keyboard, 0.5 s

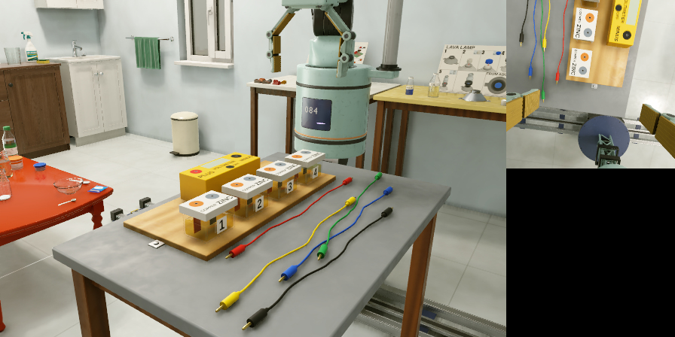R 137 125 1101, 0 100 0, -81 0 59, 176. Camera 388, 0 32 95, 100 0 0

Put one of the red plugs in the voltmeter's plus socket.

> a16 f17 s40 k5 e1 l1 x43
